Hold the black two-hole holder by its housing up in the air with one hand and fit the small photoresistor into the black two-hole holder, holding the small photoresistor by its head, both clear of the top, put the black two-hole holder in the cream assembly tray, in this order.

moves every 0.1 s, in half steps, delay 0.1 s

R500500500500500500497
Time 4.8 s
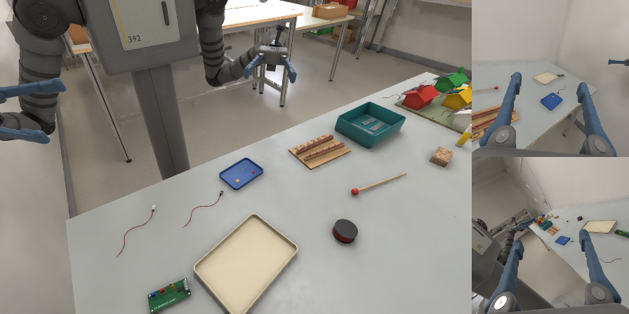C542 R409564359599507513510533406124e338610418 L528574421482507402402496518124e480616522

R508504502498498501500
R521510506495494505492
R539518509489488509500
R556524514484482514494
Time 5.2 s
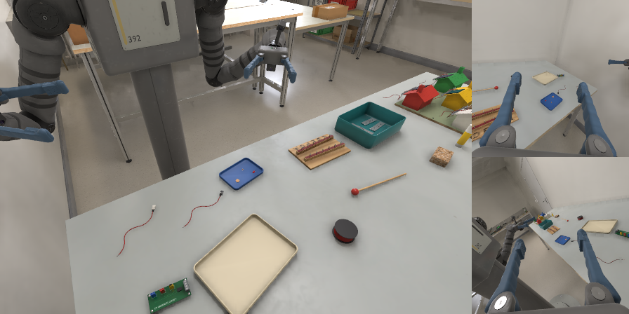C542 R411565360599509514511532406116e337610417 L528574421482507402402496517124e480616522

R574532519480478519500
R587540523475474522493
R595544525472470525500e496482420
R601546526472468525493
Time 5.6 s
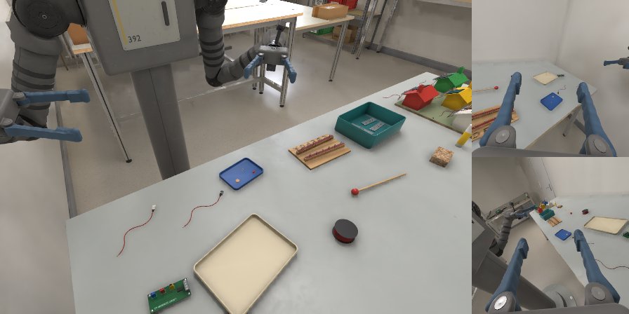C542 R422570363595520525520523405103e336608410 L528574421482507402402496517124e480616522

R603548527471468527500
R603548527470468527493
R603548525470470527500e532468386
R601548525470470527494e545468384
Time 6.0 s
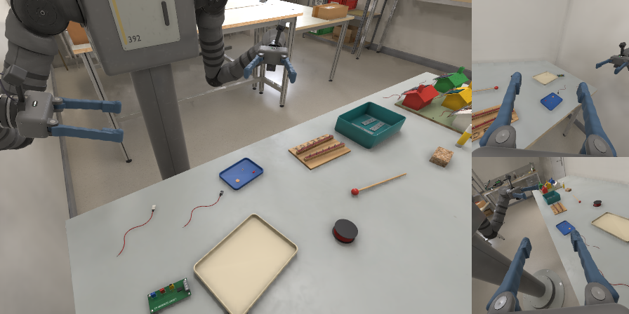C542 R438577367585537536535511407089e337604395 L528574421482507402402496517124e480616522

R601548525470470527500e562466384
R601548525470468527493e574464384
R601548525470468527500e588462388
R602548523470468527493e603460394
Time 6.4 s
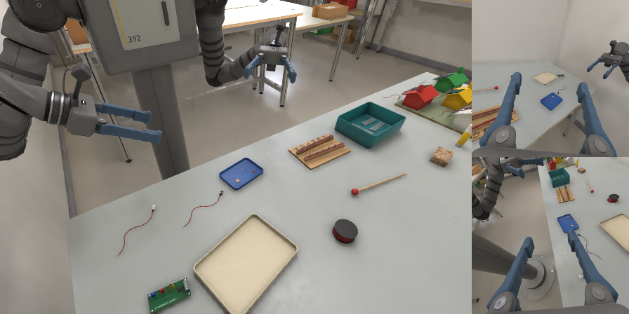C542 R454585371572555543549503413076e345599377 L528574421482507402402496517124e480616522

R602546523470470527500e613458403
R602546523470470527494e623454412
R602546523470468527500e631450421
R602546523468468526493e638446431
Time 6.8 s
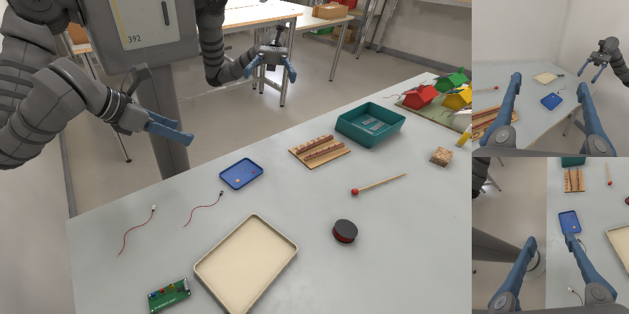C542 R470592375555571544563498423064e362593361 L528574421482507402402496517124e480616522

R602544521468468526500e643444443
R602544521468468526495
R600546520470470525500
R596552519470470525500
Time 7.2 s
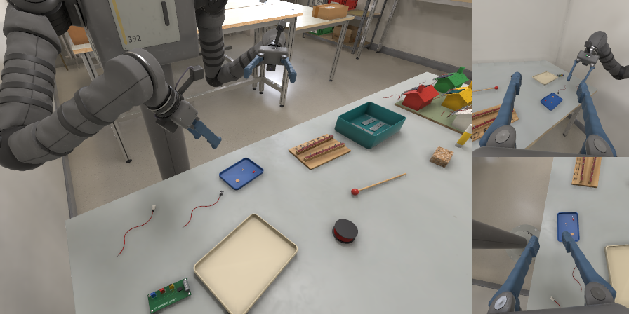C542 R486600379537584539577496436052e385584352 L528574421482507402402496517124e480616522

R586558518473472521500
R577566516476476520500
R565572512479480515500e589464509
R554574509484484512497
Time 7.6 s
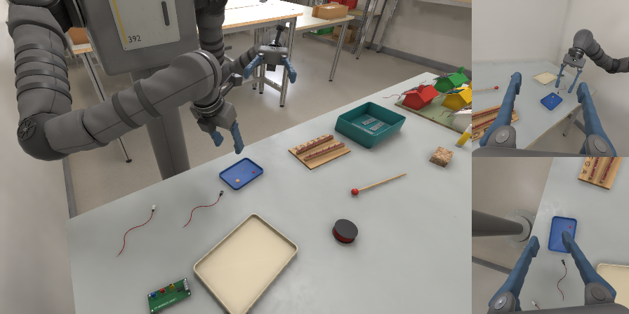C542 R499609382520593531586498449052e405575350 L528574421482507402402496517124e480616522

R543568508487486509500
R536560506490490507500e547482511
R527548506490492506500e535482508
R520536504493494504500
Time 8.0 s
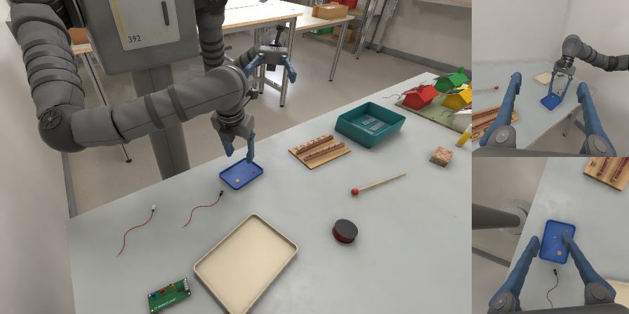C542 R506620383513596526590500456049e416572352 L528574421482507402402496517124e480616522

R512524503
hold
hold
hold
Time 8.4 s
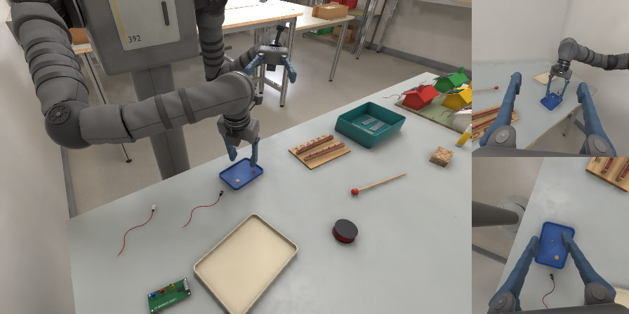C542 R508623383511597524591500457049e420570353 L528574421482507402402496518124e480616522

hold
R508508500500500500460
R515516500500500500460
R516524501500498500460
R513528499
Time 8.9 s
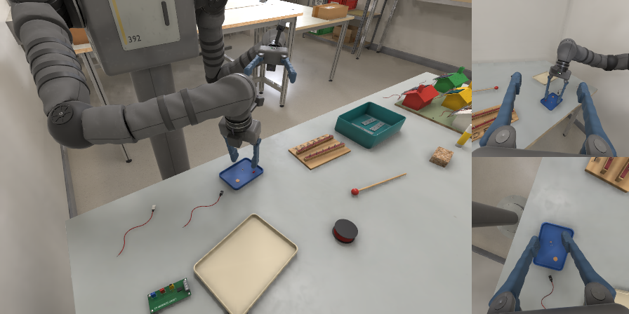C542 R509625384511597524591500458047e420570353 L528574421482507402402496517124e480616522

R506526500500500500462
R502522499
R502518501
R500514500
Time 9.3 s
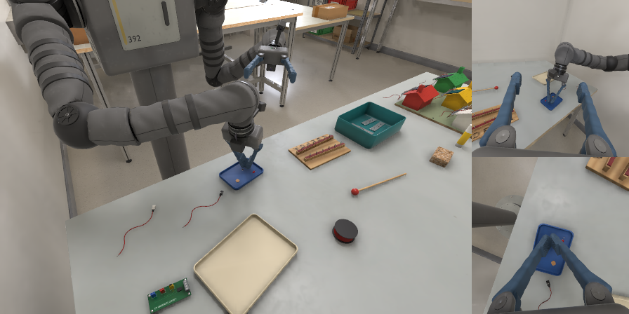C542 R511629383511597524591500458000e422572355 L528574421482507402402496518124e480616522

R500512500
R500510500
hold
hold
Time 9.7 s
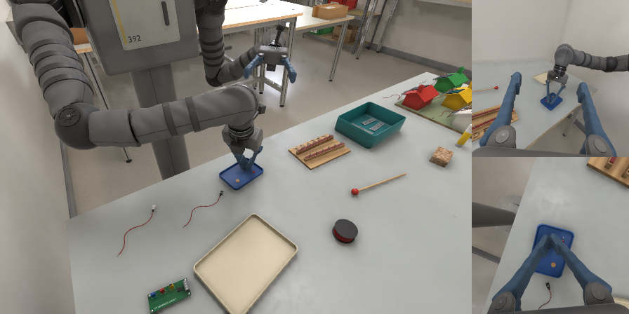C542 R511630383511597524591500458000e421573355 L528574421482507402402496518124e480616522

R501504502
R501504504
R503504505
R503504505
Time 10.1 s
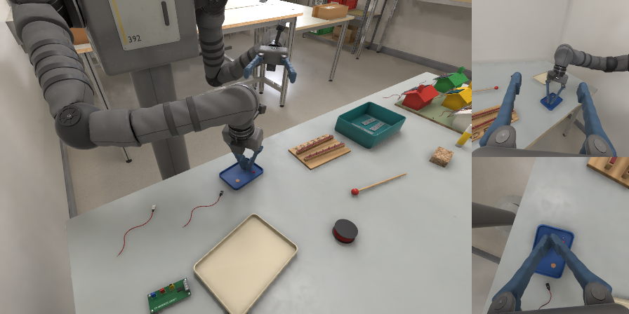C542 R511630384511597524591500458000e422573355 L528574421482507402402496518124e480616522

R503504505
R503504505
R503500505
R502500507
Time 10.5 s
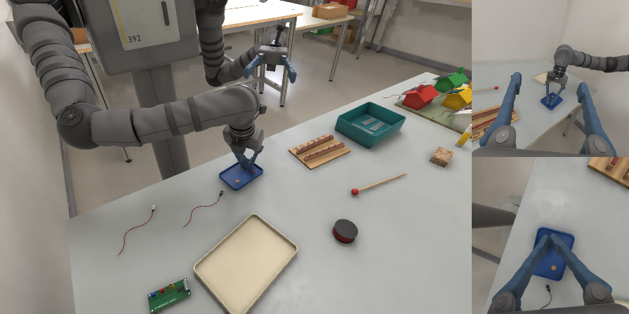C542 R511631385511597524591500458000e422573356 L528574421482507402402496518124e480616522

R502498507
R504496509
R506490510
R506484510
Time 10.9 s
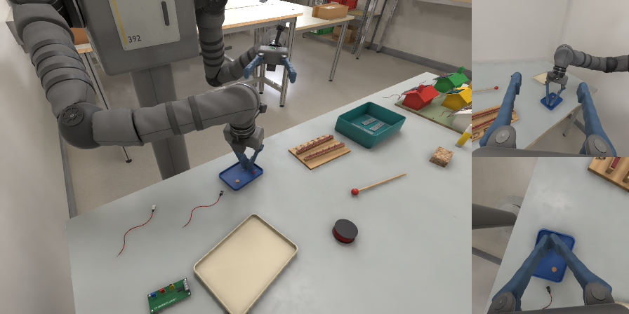C542 R512631386511597524591500458000e422573356 L528574421482507402402496518124e480616522

R503474505501506498500
R501466502501512498500
R499462498501520496500
R499464496502528494500e478494483
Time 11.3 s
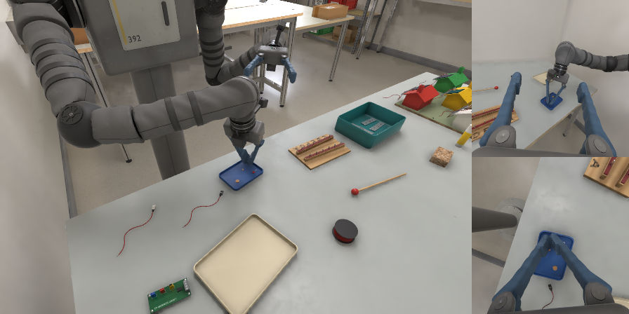C542 R512627387512596523589500454000e423572356 L528574421482507402402496518124e480616522

R497474495502536492500
R497482495502542492510
R495492495505546491507e463520492
R495496495505546491500e461514491
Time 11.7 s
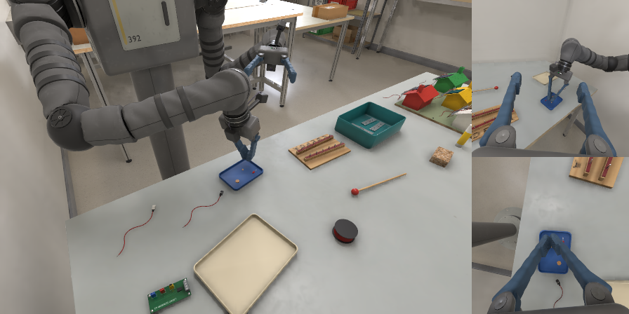C542 R512622386520596521579497438000e419572354 L528574421482507402402496518124e480616522

R495500495505548491500e460510487
R495500495503548490500e464504488
R495500495503548490504e465502486
R495498495503548490500e468500487
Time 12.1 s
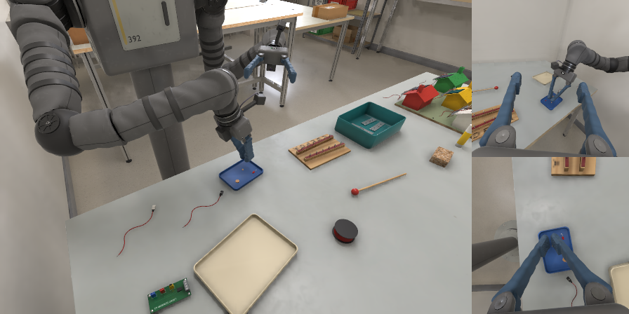C542 R511622385530594517560495420004e413574352 L528574421482507402402496518124e480616522

R495498495503548490500e470498487
R495498496505548491506e472496488
R493500494503548490500e477492487
R493500494503548490500e479490488
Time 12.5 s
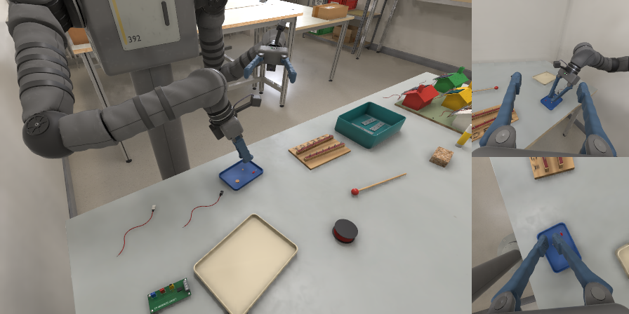C542 R510622384538592509537494407010e408574350 L528574421482507402402496518124e480616522

R493500494503548490500e482490489
R493500494505548491503e487488488
R494498492505548491500e493486490
R493498494503548490500e496484491
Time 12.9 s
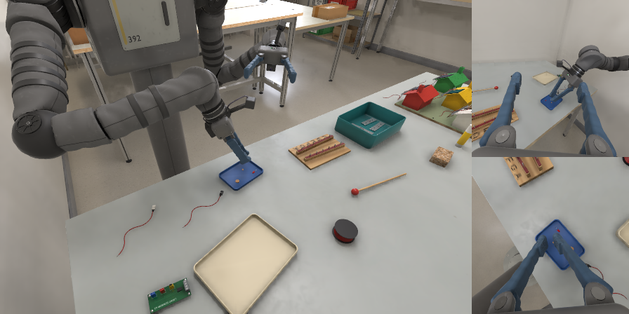C542 R509622383544590500512494401013e405572348 L528574421482507402402496518124e480616522

R493498494503548490500e503480490
R493500494503546490500e511460482
R495500495503542490500e521436477
R496500493502540492503e529418473
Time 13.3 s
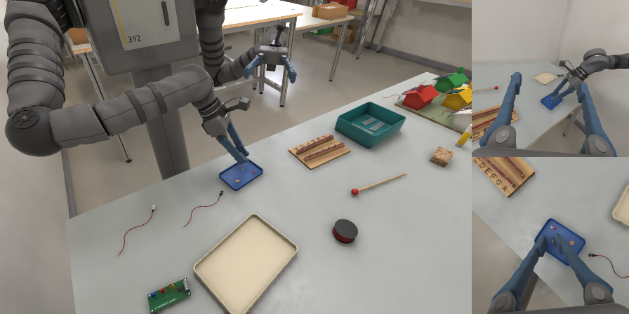C542 R508622382548587490486496401013e406569346 L528574421482507402402496518124e480616522

R495502495502536492500e533416478
R495504496504532495500e535422485
R497508497503526497500e534432491
R499508498503522497500e533442495
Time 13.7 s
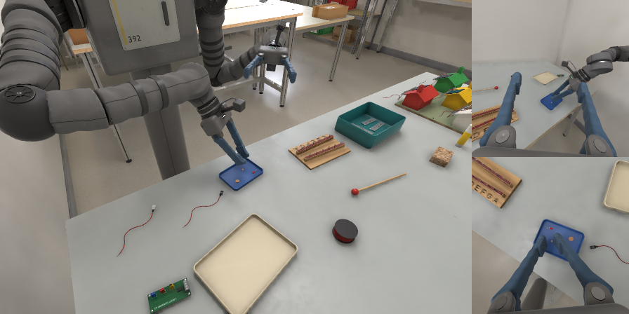C542 R508622382549585482467499406016e410557343 L528574421482507402402496518124e480616522

R499510498501516498500e528456497
R499508498501512498500e521468500
Re513480499
hold
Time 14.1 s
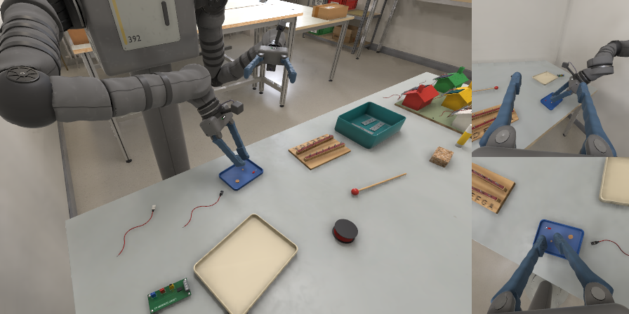C542 R508623381548585478459500409016e415549342 L528574421482507402402496518124e480616522

hold
hold
hold
R507510498 L500504494500502500496
R512520495 L499506487501504498491
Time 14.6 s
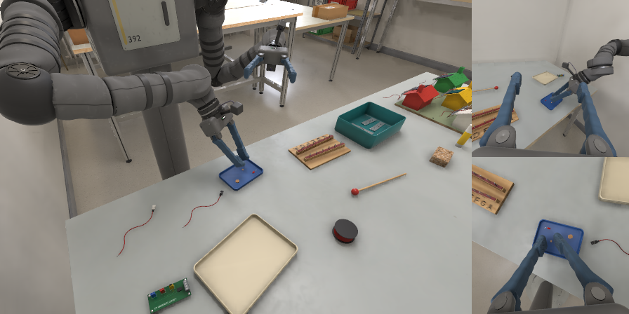C542 R508624381548585478458500409016e415548342 L528574421482507402402496518124e480616522

R516528494 L501510482503506497500
R514528494e510510507 L500514477503508497483
R511524497e511504505 L500516471503510497500
R505520497e510498503 L501520467504512495488
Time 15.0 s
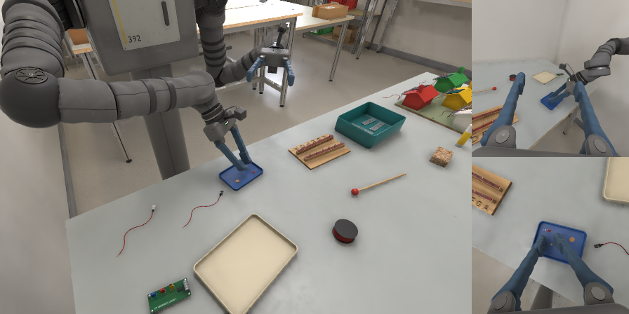C542 R510628380548585478458500409016e417550343 L528576419479508403402497521107e483616522

R502512499 L500522463504512495500
R500506500500500500484 L501524459506514493489
L501528452506516493500
R500502500 L500530448507518491487
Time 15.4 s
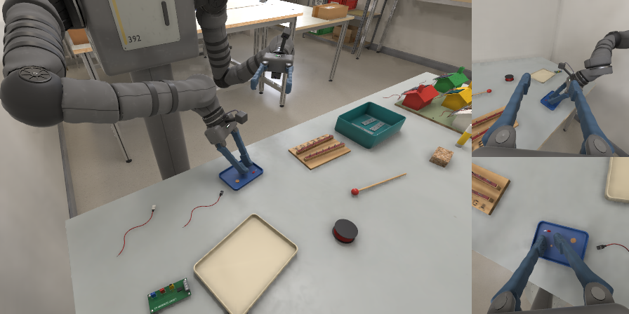C542 R510630380548585478458500409016e418550344 L528579413472511404404500528087e489616520

L501532444507518491500
L501532444507518491488
L502534442509518492500e563496462
R500498500 L502534442509518492488
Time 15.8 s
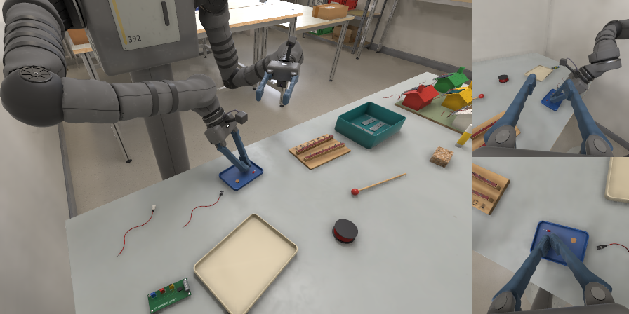C542 R510630380548585478458500409000e418550344 L528584404463515408407503537063e499616516

R500482500503500497500 L500534442509520492500
R502464501509502492500 L502534442507520491487
R504444495515502485500 L501534444507520491500
R508430486520504481500 L501532444507518491490
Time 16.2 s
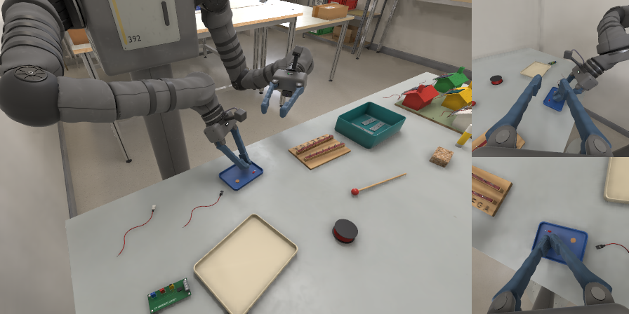C542 R510627380550584479457503410000e417549343 L528589395454520413412505547039e510614510

R511420474526504476500 L501532446507518491500
R514416465531506471500 L498530448507516491492
R517422461534506468500e406514480 L497528451506516493500
R517430461536508467500 L495524453506514493495
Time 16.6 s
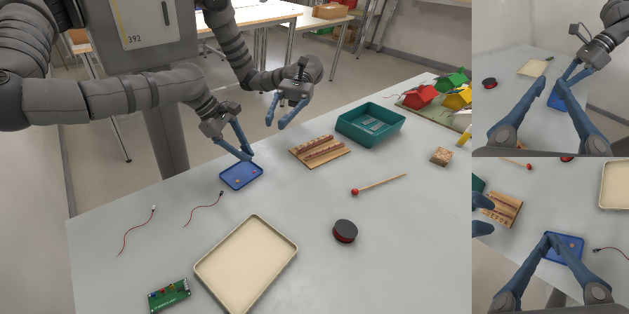C542 R512615377559580489456520412000e406549339 L528594386447525419417507556022e519612503

R514442465538508467500 L494522457504512495500
R513450470540510470500 L493520460504512495497e522492458
R510458474540512470500 L487518465504510495500
R510464478540512470500 L484516468504508495500
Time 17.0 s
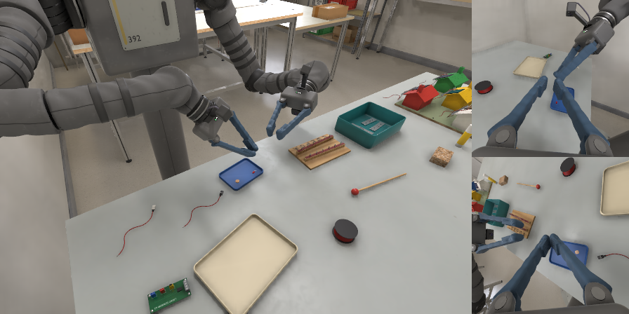C542 R515605372571570502458545421000e393553337 L527598380442529424422508562014e524610496

R508468477539512472500 L481512472503506497500
R508468479537512471500 L479510473503504497500
R507470481537512473500 L477506477502504499500
R507472481534512474500e461536514 L479506479501504498500
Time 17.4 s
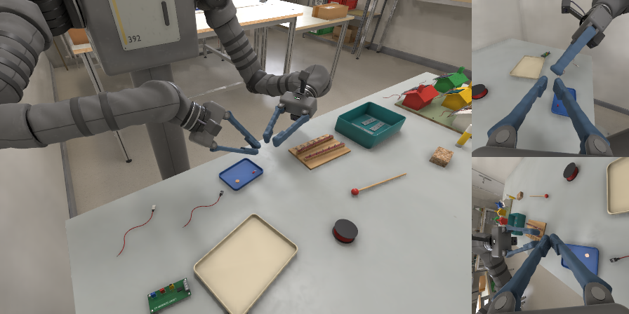C542 R516600368581558510461566436000e384560339 L524600375440531426424508565014e526610492

R507476483529510477500 L482506482501504498500
R504478485526508480500 L484506483
R503480488521506483500 L487504486
R503486490518506487500 L487504488
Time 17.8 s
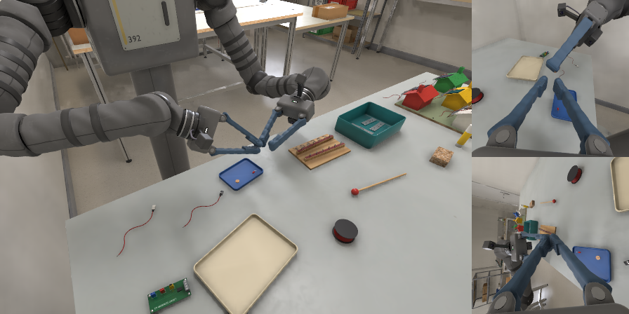C542 R517596366588546514467580450000e378565341 L522601372439532428426508566014e526609489

R502488492513504489500 L490502491502502501500
R502492494510504493500 L491502493
hold
hold
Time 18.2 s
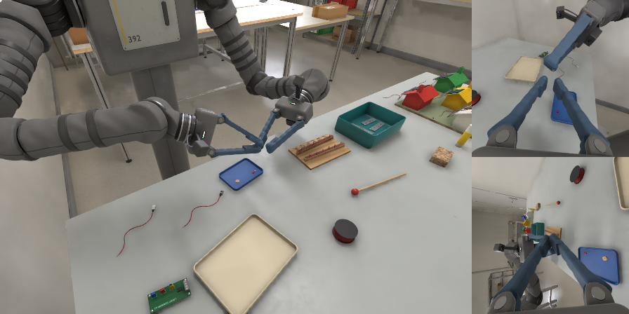C542 R517594365591540516470585457000e376568342 L520601371438532428426508567014e526609488

hold
hold
L490492491
L482484484
L476480481e490504476
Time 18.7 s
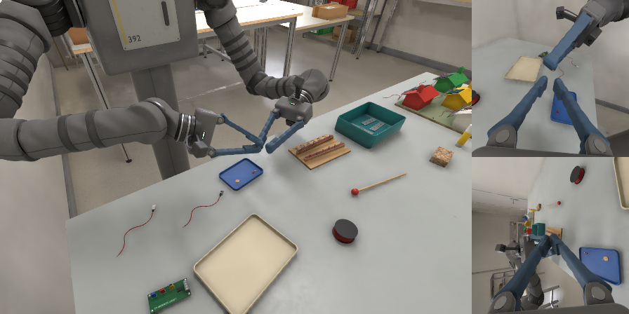C542 R517594365591539516471586458000e376569342 L520601370438532428426508567014e526609487

L478482481
hold
hold
hold
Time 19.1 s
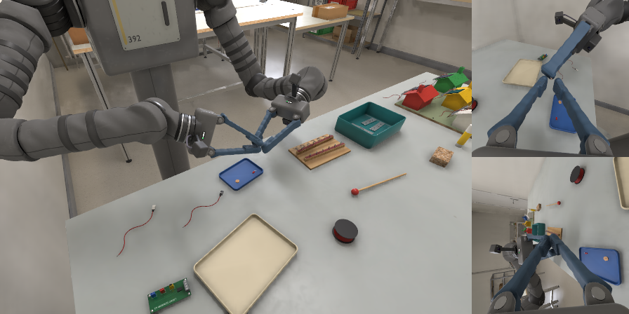C542 R517594365591539516471586458000e376569342 L516598367438532429426508567014e524610484

hold
L500500500498500499486
hold
hold
hold
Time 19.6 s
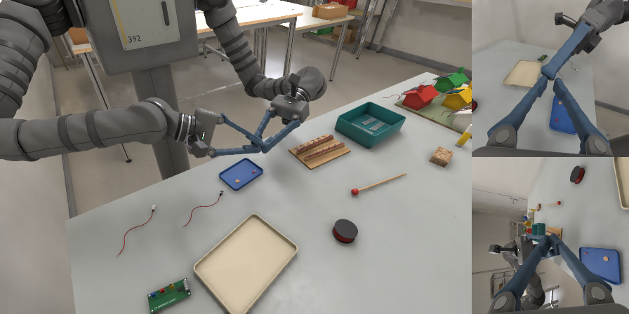C542 R517594365591539516471586458000e376569342 L516598367438532428426508567012e524610484

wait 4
R502500501500500500510
R502500501500500500506
hold
hold
